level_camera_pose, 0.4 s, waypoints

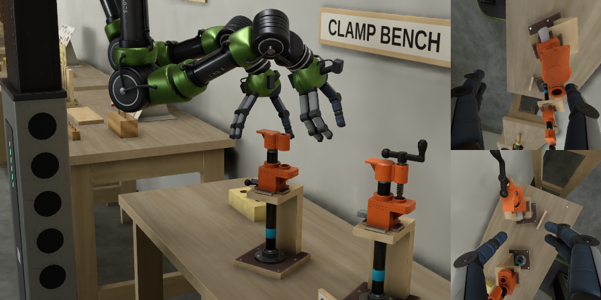R 219 321 1388, 41 91 -11, -56 15 -82, 61, tips 0 -40 146, 12 38 147, -12 38 147. L 90 381 1579, 0 96 -27, 88 12 45, 126, tips 0 76 145, 12 -74 147, -12 -74 147. Base. Camera 736, 0 26 97, 100 0 0
R555580597541591489444515418061t500500500i500500500m500500500 L522595645500596473588512545126t500500500i500500500m500500500 B500500500

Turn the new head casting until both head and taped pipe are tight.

L509595638500596473588512545126t500499500
